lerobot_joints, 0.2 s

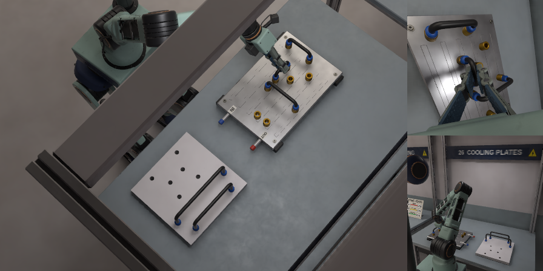R joints 11 39 62 126 79 -47 33, 479 279 70, 58 11 -81, 82 -6 57, 9. Torso joints 355. Base. Camera 931 -532 1982, -25 23 -94, 78 62 -6
{"j1.pos": 10.5, "j2.pos": 38.6, "j3.pos": 61.6, "j4.pos": 126.3, "j5.pos": 78.9, "j6.pos": -46.9, "j7.pos": 33.0, "grip.pos": 7, "t1.pos": 355.2, "forward.pos": 0.0, "left.pos": 0.0, "turn_left.pos": 0.0}

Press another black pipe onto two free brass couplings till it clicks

{"j1.pos": 10.7, "j2.pos": 38.5, "j3.pos": 61.7, "j4.pos": 126.2, "j5.pos": 79.3, "j6.pos": -46.7, "j7.pos": 32.7, "grip.pos": 0, "t1.pos": 355.6, "forward.pos": 0.2, "left.pos": 0.0, "turn_left.pos": 0.0}
